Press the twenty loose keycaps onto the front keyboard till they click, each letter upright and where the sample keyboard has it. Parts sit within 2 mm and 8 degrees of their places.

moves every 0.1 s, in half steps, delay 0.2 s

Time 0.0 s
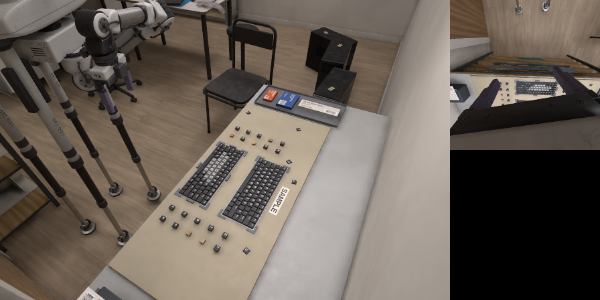C545 R407627429500600499527501596110e431594514

hold
B504500498
B513501495
B527502489
B541503484
B553503479
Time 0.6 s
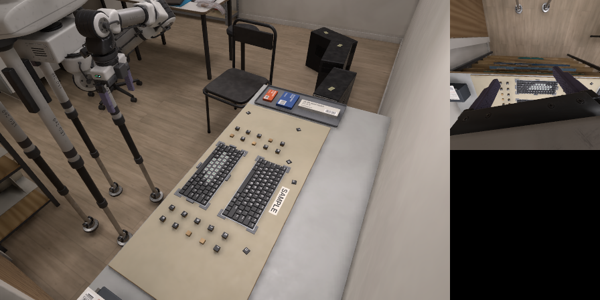C545 R409627428500600499528501596110e433594513

B561503476
B565503473
B566503473
B565503474
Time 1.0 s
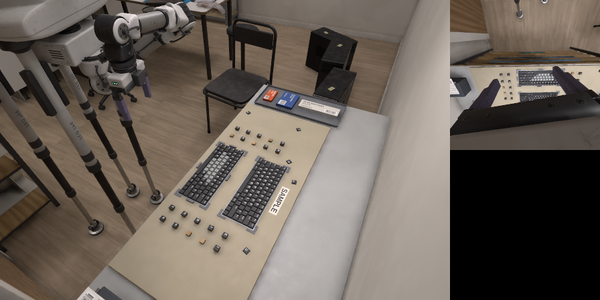C545 R425627416500600499534501594110e452594501

B560503476
B551502479
B539502483
B527501489
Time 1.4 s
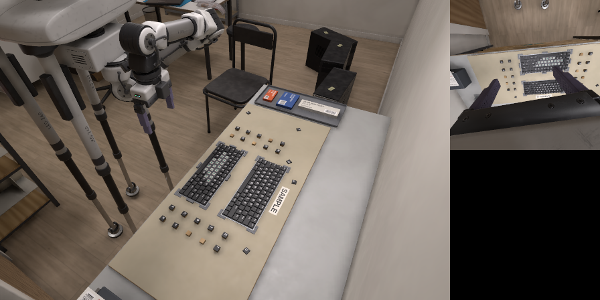C545 R444627401499600500540501592110e477594484

B513501495
hold
hold
hold
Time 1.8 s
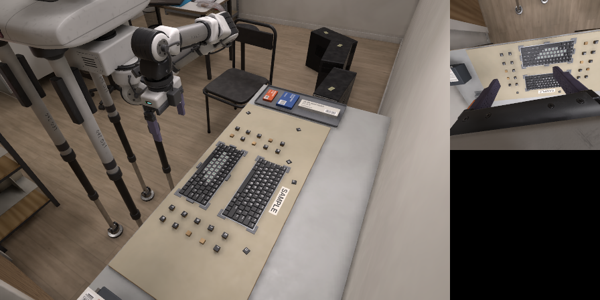C545 R451627395499600500543501590110e488594474

hold
hold
hold
R517512500
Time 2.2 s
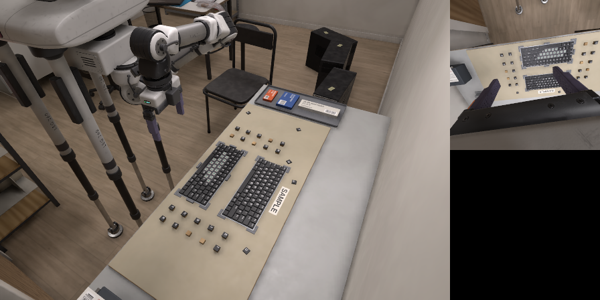C545 R450627395499600500543501590110e487594475

R539530500502502499500
R566548501
R582560500500504500500
R592566501498504501500
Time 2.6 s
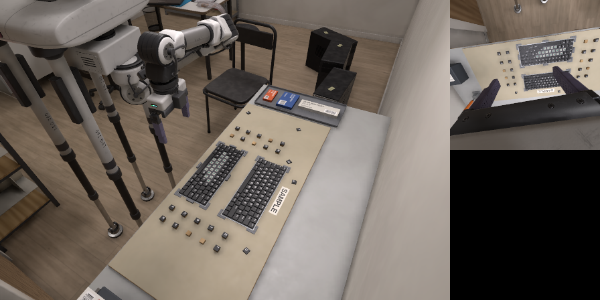C545 R455631395500600500543500590110e489597476

R593568502499504498500
R592568501499504498500e504530531
R592568501499504498500e497512531
R595566501500504500500e500516524
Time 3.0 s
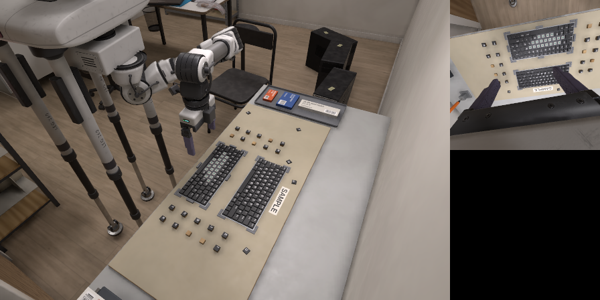C545 R474645395500600500546500589110e493608481

R595566501500504500500
R594568500499504498500
R592568501499504498500
R592566501499504498500
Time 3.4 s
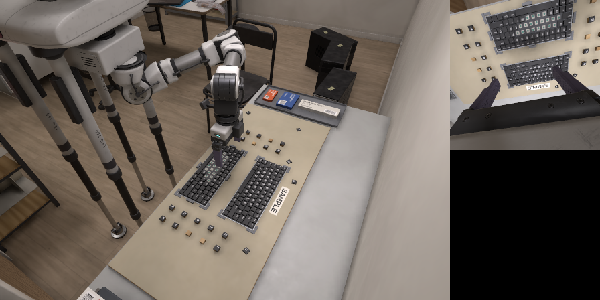C545 R493659395499600500548500588110e493613485

R592564501499504498500
R581558499499504498500
R567548499
R545532499
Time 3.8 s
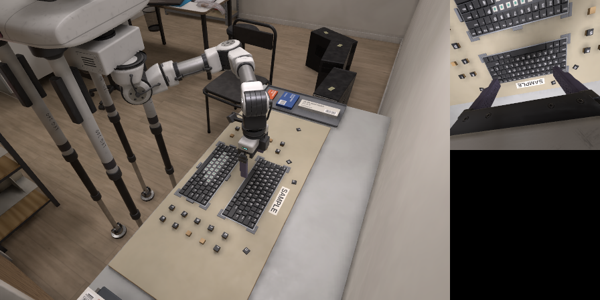C545 R511672395500600500551500586110e495622485

R528518498
hold
R504502499
R500500500500502500500
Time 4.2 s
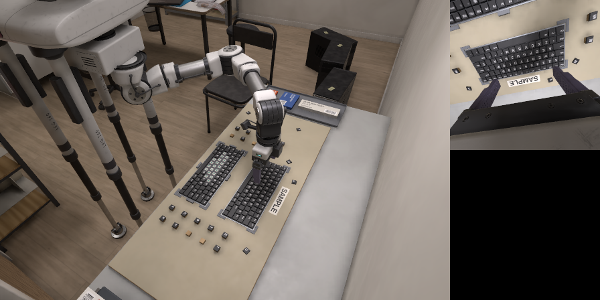C545 R520679395500600500551500586110e496626484

hold
hold
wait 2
R509506503500480500460
R522512504500458500460
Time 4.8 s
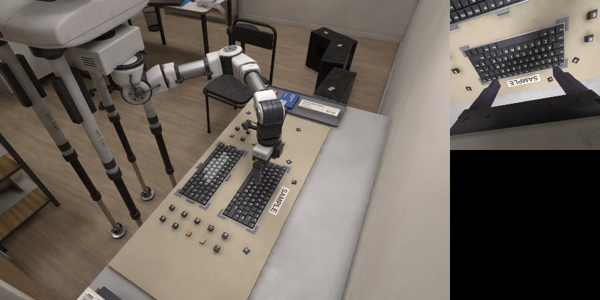C545 R520679395500600500552500585110e496626483

R535522505500434500460
R543528507500418500500
R549532508500408500460
R550532510500406500460
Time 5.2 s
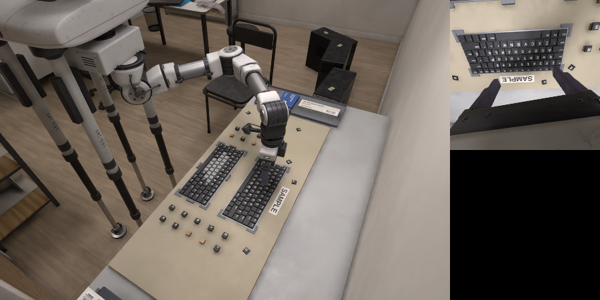C545 R524681396500600500528500596102e496627483

R549532508500404500460
R549532508500404500462
R552532509500406500500
R550532510499408498500
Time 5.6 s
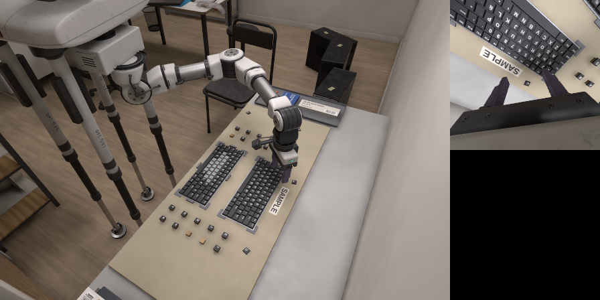C545 R534688397500600500464500593070e497629481

R543528507499418498500
R533522507500432500500
R524514503500454500500
R514508503500472500500
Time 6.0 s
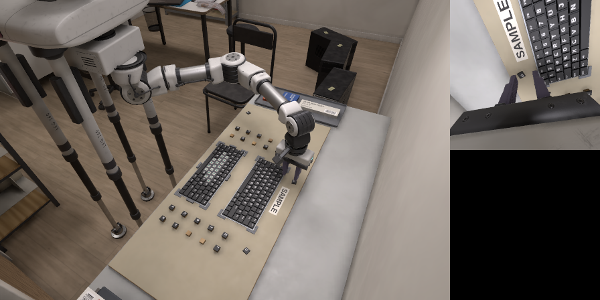C545 R542693399500600500419500559032e497631478

R507504500
R503502501500496500500
hold
hold
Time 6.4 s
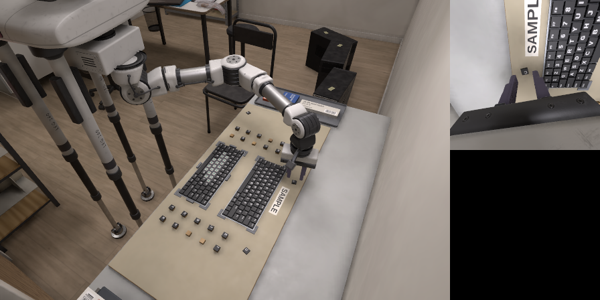C545 R547696399500600500405500532032e498632477

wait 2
R500516500
R500532500
R500538500
R500530500
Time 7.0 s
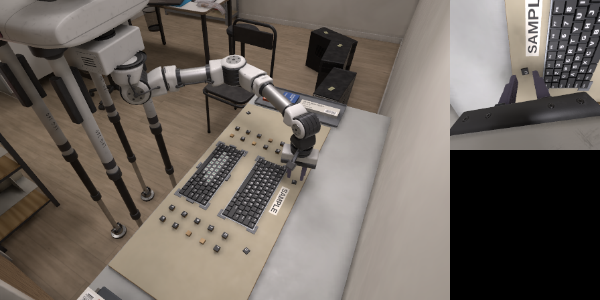C545 R547697399500600500405500532032e498633477

R500520500
R500510500
hold
R500502500
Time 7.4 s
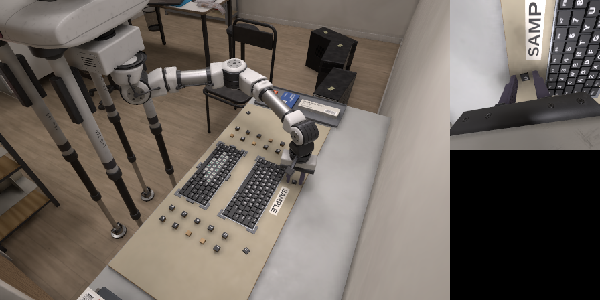C545 R547703400500600500405500532032e498636476

hold
hold
R500500500
R500498500500500500483
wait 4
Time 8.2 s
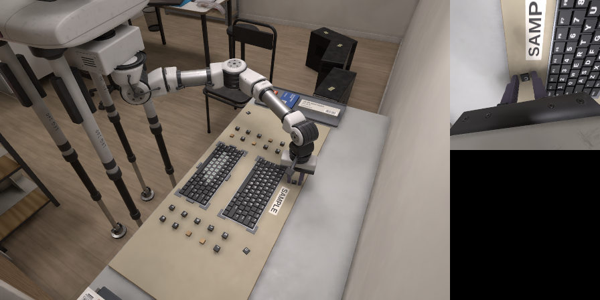C545 R547704400500600500405500532026e498636476

hold
R500480500
R497460502500502500500
R478456510500516500500e495484525
R453468520500532500500
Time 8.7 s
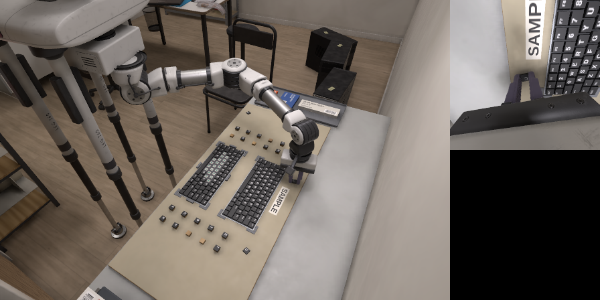C545 R547701400500600500405500532016e498635476

R423480532500554500500
R400488541500570500500
R389494546500578500500
R386500545500580500500
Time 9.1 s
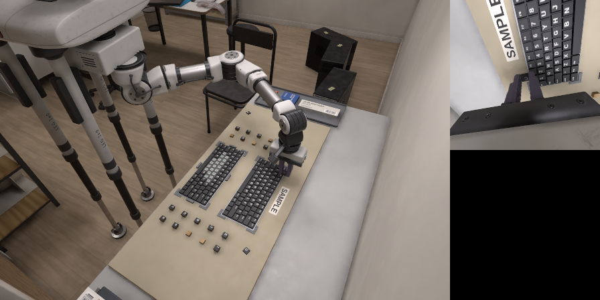C545 R536695404500600500418500557016e496632485

R384502546501580502500
R384502546501582502500
R385500548501582502500
R384502546501580502500
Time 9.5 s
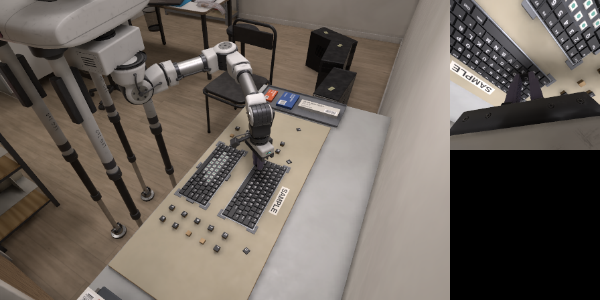C545 R513694414501600500460501592016e491631501

R384504546501580502500
R389508546501580502500e465508552
R398514542501574502500e470516544
R412520535501562502500e475516534
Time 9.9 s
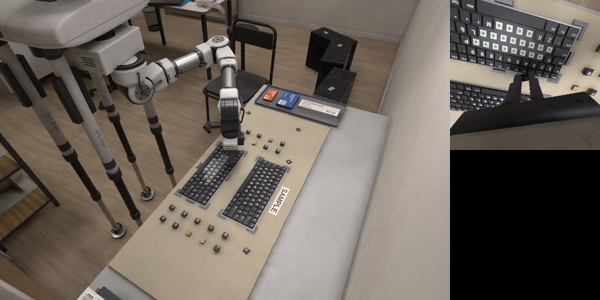C545 R490695424501600500516500599016e484630514

R442520522501540502500e486506519
R472520512501520502500e494510509
R492508503e498504501
R496506501e500504500
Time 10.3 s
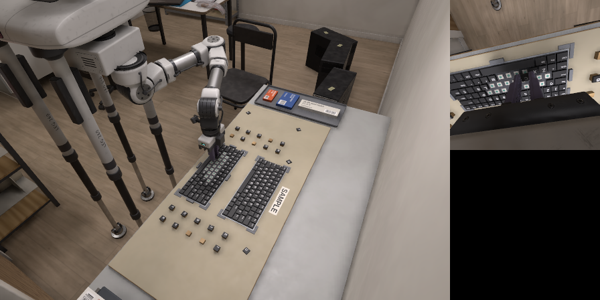C545 R476698430501600500551500586016e479632521

hold
hold
hold
hold
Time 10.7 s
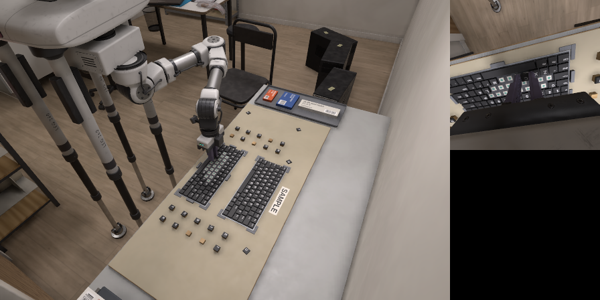C545 R475699430500600500552500586016e478633521

R504506502
R507510503
R506512501
R502508499
R500506500
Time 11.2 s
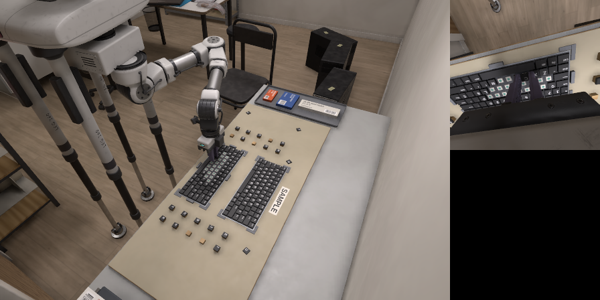C545 R475700431500600500552500586016e478633522

R500502500500500500505
hold
hold
hold
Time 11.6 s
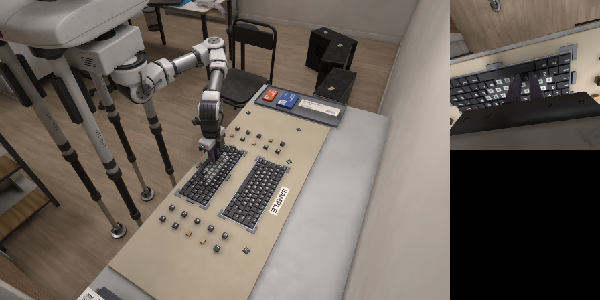C545 R476702431500600500552500586016e478634522

hold
hold
R493492504506500513500
R486482507514500524478
R489484505512500521500
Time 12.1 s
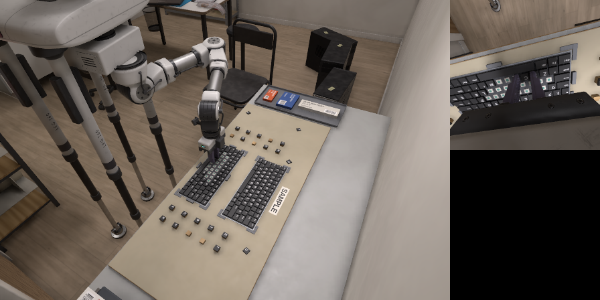C545 R476702431500600500552500586021e478634522

hold
R498500501
hold
hold
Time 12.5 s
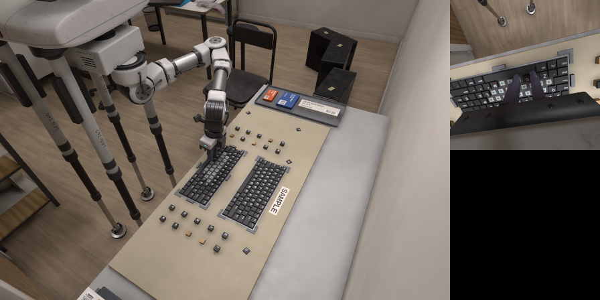C545 R474699432488599507552500586021e480633519

R500500500501500502500
R500506500504500507500
R500514500508500512500
R502520499
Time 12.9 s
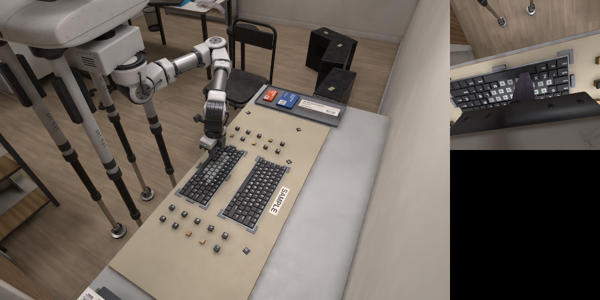C545 R474699432488599507552500586000e481633519

R502522499
R500518500
R500520500
hold
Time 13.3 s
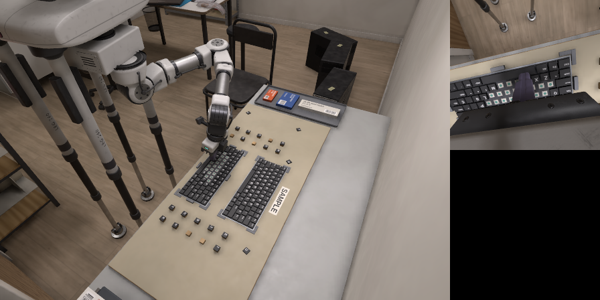C545 R474702432483598511552500586000e482634516

hold
R500500500
R504484499501498502532
R522468497501492497500
R545460496499482491500
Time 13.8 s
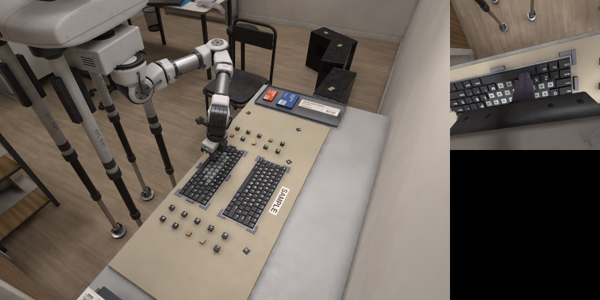C545 R474702432483598511552500586000e482634516

R578468494497470485500
R601482492496462483500
R614492491495458482500
R616496490493456483500
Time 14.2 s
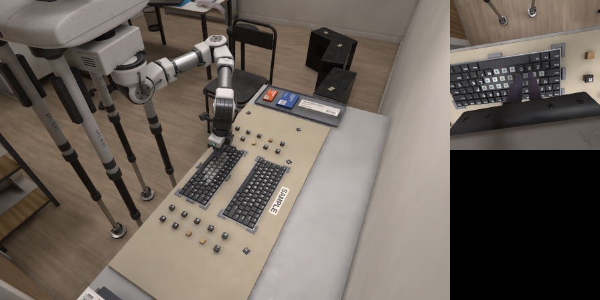C545 R482695431487599508541498591020e482630517

R615498488494456484500
R613500489494456487500
R615502488496456491500
R614502491499456496500
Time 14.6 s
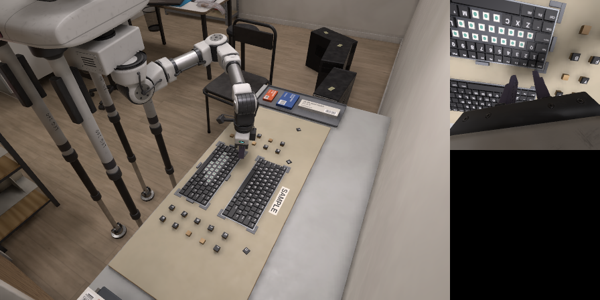C545 R502694429495600502516499599032e483629515

R615502488499456498500
R613502489499458498500
R599506489499462498500
R581510491500468500500
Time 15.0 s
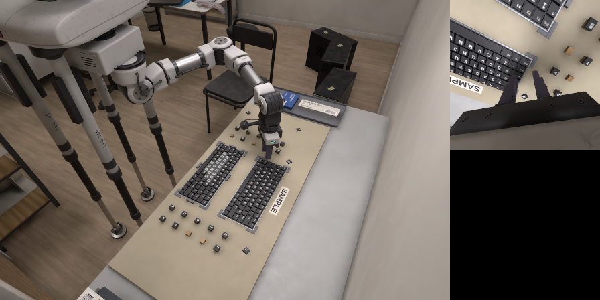C545 R525694426500600500485500599032e487629508

R556512494500478500500
R534510497502488499500
R513506498
R503502498499498498500
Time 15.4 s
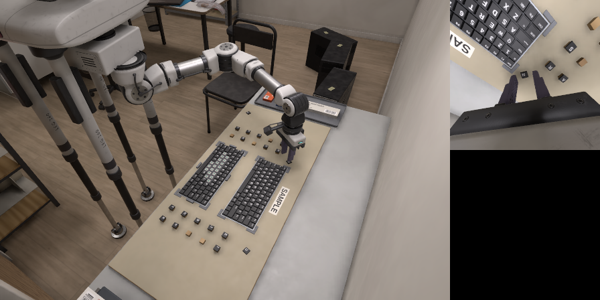C545 R545696424499600500459500591032e492631499

hold
hold
R501518502500500500490e502514499
R502534503e499524503
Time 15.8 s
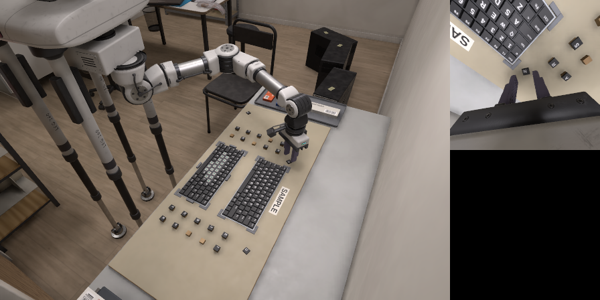C545 R547696424500600500457500590032e492631498

R499538503
R501528502
R500518500
R500510500
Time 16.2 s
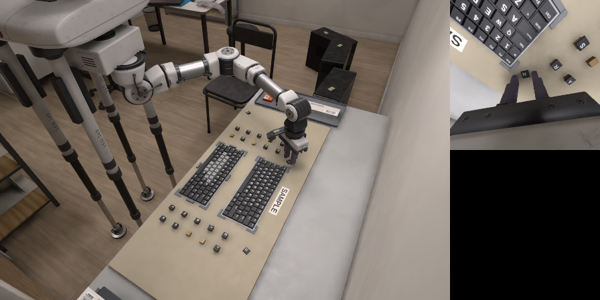C545 R547701424500600500457500590028e492635498

hold
hold
hold
R500500500500500500493
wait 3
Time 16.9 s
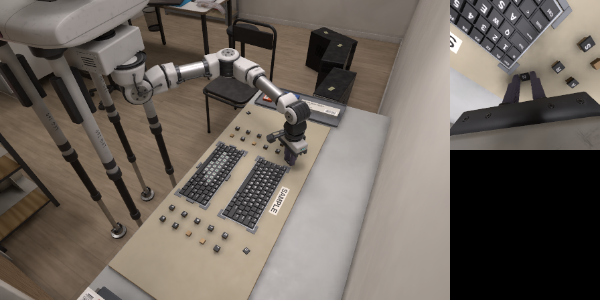C545 R547704424500600500457500590022e492636498

hold
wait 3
R500478500
R496458501500496500500
R470456498500478500500
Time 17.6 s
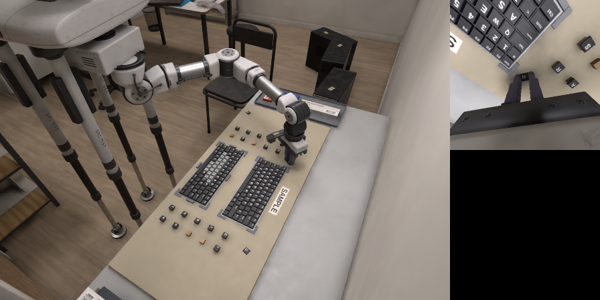C545 R547704424500600500457500590016e492636498

R439468495500454500500
R411480493501432502500
R392488490501416502500
R384496489498408501500
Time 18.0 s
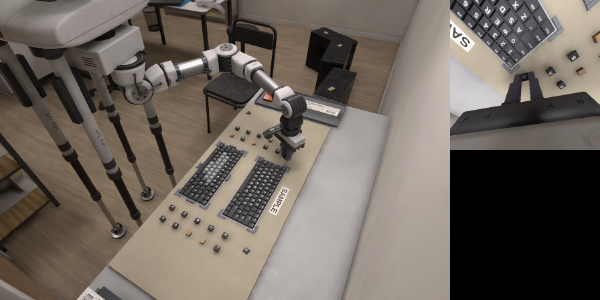C545 R541696424501600500443501583016e491631501

R381500488498406501500
R381502491499408503500e485494524
R381502491499408503500
R381500488499406503500
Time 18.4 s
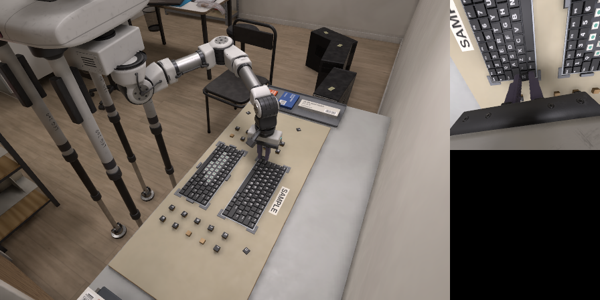C545 R519694422501600500406501535016e487627508

R381500488501406502500
R381504488501406502500
R382508490500408500500
R388514491498412501500
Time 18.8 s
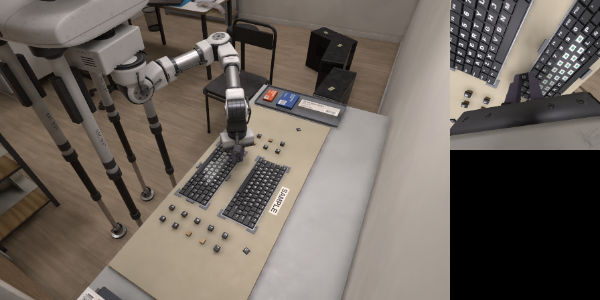C545 R495694421500600500404500471016e485625511

R400520490499420503500
R432522495499444503500
R466518496500470500500
R489510498
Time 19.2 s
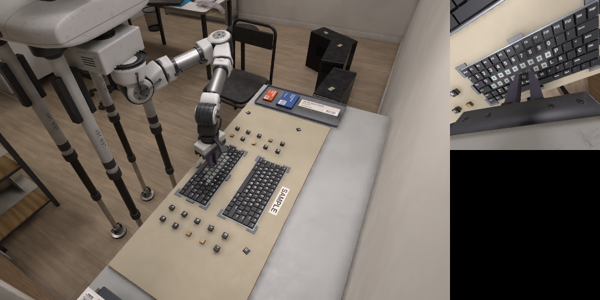C545 R473697419501600500438500422016e486623508

R497504499
R500500500
hold
hold
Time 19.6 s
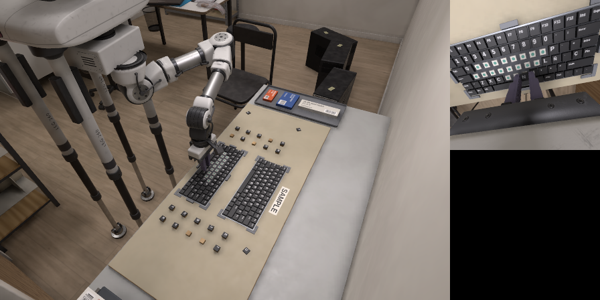C545 R468700419501600500448500414016e488624506

R500504500
R502510499
R502510499
R500508500
hold
